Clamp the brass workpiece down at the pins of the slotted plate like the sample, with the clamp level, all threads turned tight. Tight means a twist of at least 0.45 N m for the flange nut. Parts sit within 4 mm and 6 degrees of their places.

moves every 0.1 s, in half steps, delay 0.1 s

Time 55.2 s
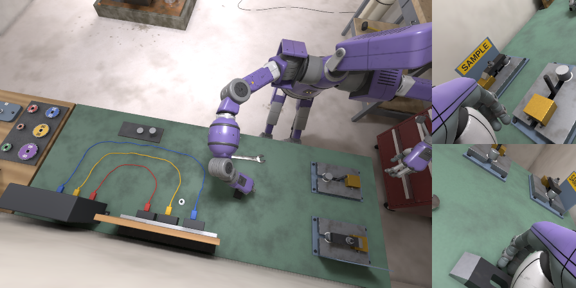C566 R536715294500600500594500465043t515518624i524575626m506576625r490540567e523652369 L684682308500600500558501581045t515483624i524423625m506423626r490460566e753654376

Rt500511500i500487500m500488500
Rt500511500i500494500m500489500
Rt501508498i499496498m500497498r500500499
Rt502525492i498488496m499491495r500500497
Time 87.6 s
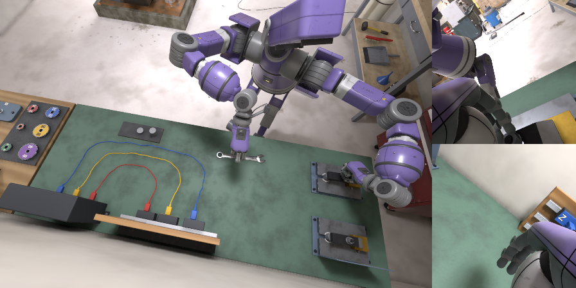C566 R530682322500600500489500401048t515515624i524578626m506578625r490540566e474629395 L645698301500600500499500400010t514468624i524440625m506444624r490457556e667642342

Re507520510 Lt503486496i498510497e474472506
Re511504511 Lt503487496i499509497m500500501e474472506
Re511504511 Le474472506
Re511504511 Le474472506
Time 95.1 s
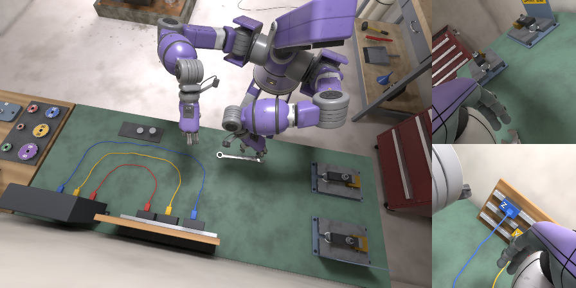C566 R491659325500600500497500400048t515515624i524578626m506578625r490540566e464631413 L548689320500600500403500526046t515483625i524423626m506422626r490460566e596619328

B501533547
B501536551
B501537552
B501538554
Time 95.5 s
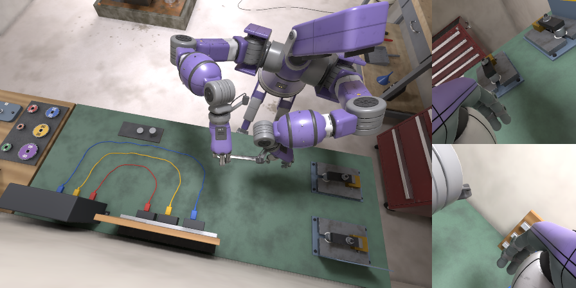C566 R519659306500600500510500401048t515515624i524578626m506578625r490540566e481630389 L576689309500600500401500512046t515483625i524423626m506422626r490460566e623619324

B500539555
B500538553
B501536550
B501533546
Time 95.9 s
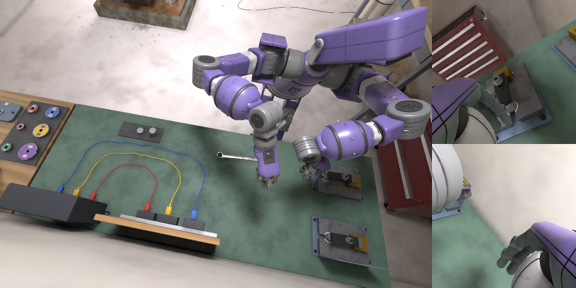C566 R554659291500600500526500403048t515515624i524578626m506578625r490540566e503630367 L610689302500600500400500497046t515483625i524423626m506422626r490460566e654619324

B501530543
B501526538
B501521531
B501517524
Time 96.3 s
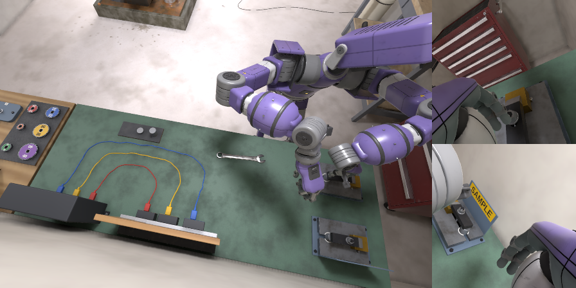C566 R582659282500600500537500407048t515515624i524578626m506578625r490540566e521630353 L636689301500600500401500485046t515483625i524423626m506422626r490460566e675619327

B500511515
B500506508
R498500500
hold
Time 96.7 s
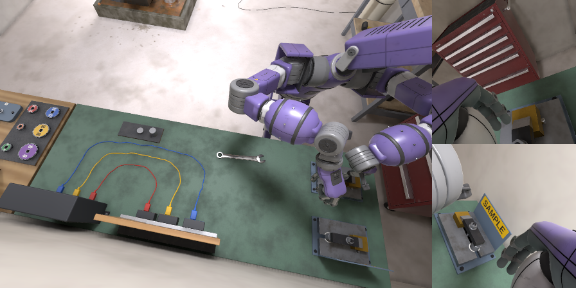C566 R592659280500600500541500409048t515515624i524578626m506578625r490540566e526630349 L645689301500600500402500481046t515483625i524423626m506422626r490460566e681619329

hold
hold
hold
Re502510498 L504512500t500494500i500505500m500504500
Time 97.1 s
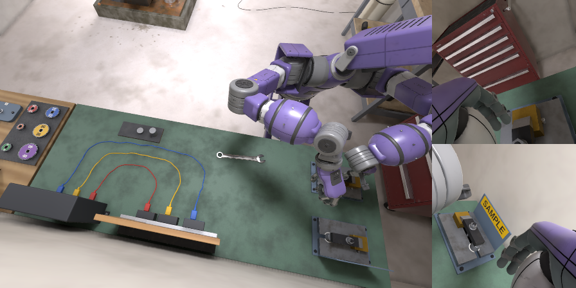C566 R591659280500600500541500409048t515515624i524578626m506578625r490540566e526630349 L645689301500600500402500481046t515483625i524423626m506422626r490460566e681619329

L506524500t500493500i500506500m500506500
L508530501i500506500
L506526500t500499500i500502500
L504528500t501492498i499505499m500504499r500500499e496506496
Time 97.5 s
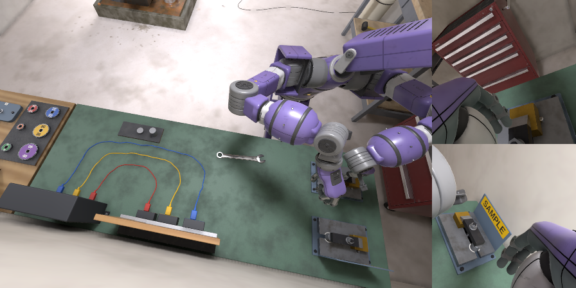C566 R591659280500600500541500409048t515515624i524578626m506578625r490540566e526632349 L646694301500600500402500481034t515477625i524429626m506428626r490460566e682622328

L500524500t500499500i500502500m500503500r500500501e492500499
L500514500t500494499i500504499m500504499r500500499e492498501
Lt500502500i500499500m500501500r500500501
Lt500502500i500499500
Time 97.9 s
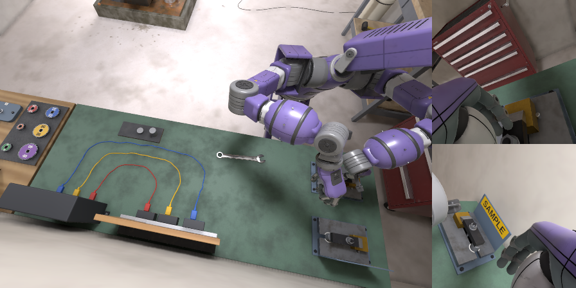C566 R591659280500600500541500409048t515515624i524578626m506578625r490540566e526632349 L646698301500600500402500481025t515472624i524432625m506432625r490460565e681622328

hold
Lt500499500i500502500m500502500
L498500500500498500500t500493500i500508500m500508500
L498498500500496500500t500498500i500501500m500501500e492492503
